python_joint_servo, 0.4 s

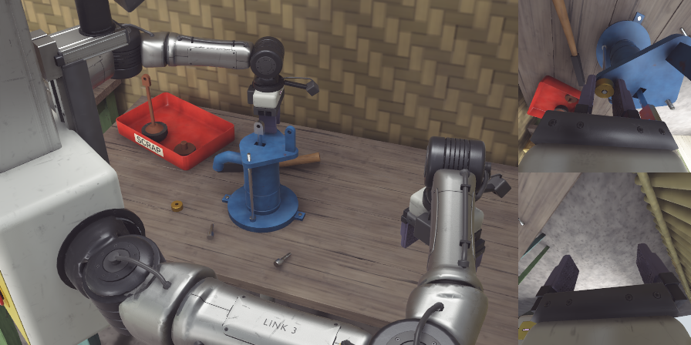R joints 104 71 -93 109 97 -98 39, 461 -401 357, 0 0 -100, 0 -100 0, 94. L joints 85 34 -91 78 87 -85 -8, 623 215 217, 0 0 -100, -78 -62 0, 29. Torso joints 310. Base. Camera -169 -809 1083, 47 63 -62, 79 -62 -4
right.servo_j([1.811, 1.232, -1.630, 1.900, 1.699, -1.704, 0.673])
right.gripper.move(0.094)
left.servo_j([1.481, 0.593, -1.589, 1.353, 1.514, -1.485, -0.134])
left.gripper.move(0.029)
torso.move(0.310)
base.move(0.000, 0.000, 0.000)

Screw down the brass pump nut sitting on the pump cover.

right.servo_j([1.812, 1.232, -1.629, 1.899, 1.700, -1.705, 0.673])
left.servo_j([1.492, 0.591, -1.606, 1.352, 1.528, -1.479, -1.092])
left.gripper.move(0.019)
